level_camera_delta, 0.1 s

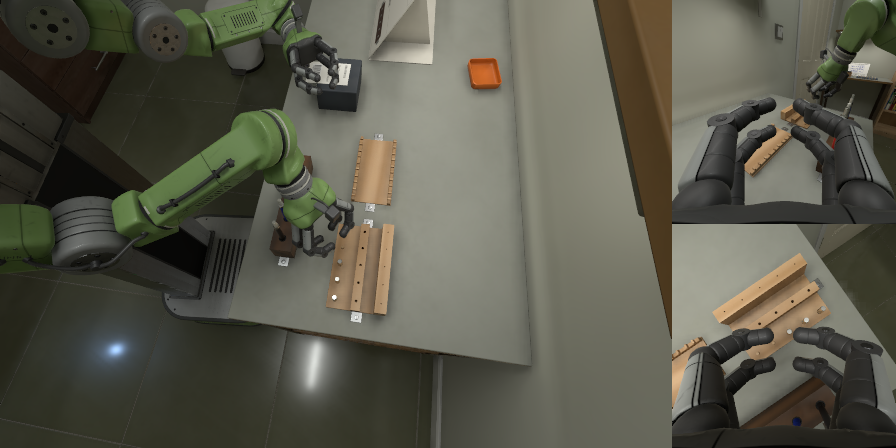R -33 597 204, 35 88 -32, -67 0 -75, 18, tips 18 -17 131, 18 17 130, -18 17 131, -18 -17 131. L -52 527 551, 44 0 -90, -90 0 -44, 18, tips 18 17 147, 18 -17 147, -18 -17 147, -18 17 146. Base. Camera 716, -4 93 37, 100 5 0

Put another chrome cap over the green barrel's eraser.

R515540474500500499501t500500500i500500501m500501499r500500501 L500500500500500500499t500500500i500500500m500500500r500500500 B500500500
